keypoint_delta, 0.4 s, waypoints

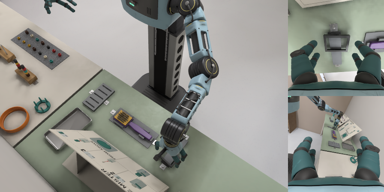R -419 775 1044, 62 15 -77, -66 -43 -62, 112, tips 19 -66 131, 19 66 131, -19 66 131, -19 -66 131. L 77 1002 392, 1 100 3, -71 -1 70, 91, tips 19 53 131, 19 -53 131, -19 -53 131, -19 53 131. Base. Camera 1920, -2 83 56, 100 3 0

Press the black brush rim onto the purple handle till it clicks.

R500500500500500500500500500 L499535503496501501502500495t500500500i500500500m500500500r500500500 B500500500
